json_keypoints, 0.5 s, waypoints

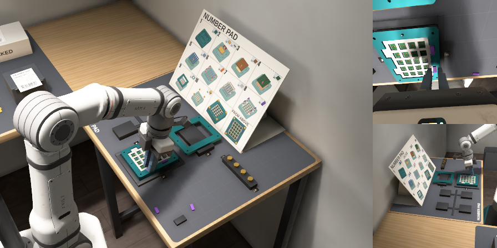R 345 169 38, -27 -6 -96, 20 -98 0, 13. Camera 134 -634 985, 27 67 -69, 93 -38 0
{"arm": {"points": [377.6, 175.6, 153.7, 341.5, 184.9, 38.4, 348.1, 152.7, 38.4]}}

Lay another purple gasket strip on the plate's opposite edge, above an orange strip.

{"arm": {"points": [381.1, 155.8, 183.0, 349.4, 158.2, 66.2, 364.6, 129.1, 66.1]}}
